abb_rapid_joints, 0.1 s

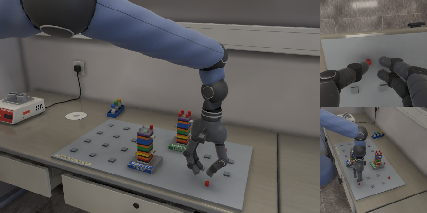R joints 116 70 -137 77 -71 15 -11, 685 -805 78, -1 3 -100, -29 96 3, 18, tips 0 -21 176, 15 19 178, -15 19 178. Torso joints 673. Base. Camera 77 -1228 552, 65 68 -34, 73 -68 2
MoveAbsJ [116.3,69.6,-137.0,76.5,-70.9,14.9,-11.4], vmax, fine, tool0;
g_MoveTo 17.8;
Set_thumb [0.0,-20.9,176.4];
Set_index [15.2,19.5,177.9];
Set_middle [-15.2,19.3,177.9];
Set_torso [672.8];
Set_base [0.0,0.0,0.0];

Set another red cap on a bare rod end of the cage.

MoveAbsJ [113.4,70.0,-134.8,75.1,-69.9,13.8,-12.8], vmax, fine, tool0;
g_MoveTo 18.0;
Set_thumb [0.0,-21.6,176.8];
Set_index [15.2,19.6,177.8];
Set_middle [-15.2,19.4,177.8];
